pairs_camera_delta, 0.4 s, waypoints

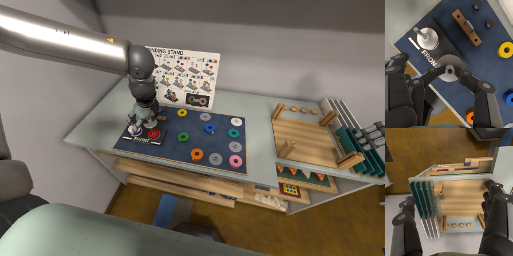R 577 49 421, 0 64 77, -98 -15 13, 126, tips 0 -75 145, 23 74 147, 0 74 147, -23 74 147. L -187 -35 630, -19 39 90, 83 -43 36, 13, tips 0 18 145, 23 -79 144, 0 -12 146, -23 -84 143. Base. Head 12 50. Camera 596, 0 -64 -77

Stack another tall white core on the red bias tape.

R: position x=+0 y=+0 z=+0 | L: position x=+0 y=+36 z=+44 rotation rx=+0.2 ry=+0.1 rz=+0.0 grip=-13 thumb thumb_x=+0 thumb_y=-10 thumb_z=-4 index index_x=+0 index_y=+0 index_z=+0 middle middle_x=+0 middle_y=+15 middle_z=-7 ring ring_x=+0 ring_y=-5 ring_z=-4 | base forward=+0 left=+0 turn_left=+0.0 | head pan=-0.1 tilt=+0.0
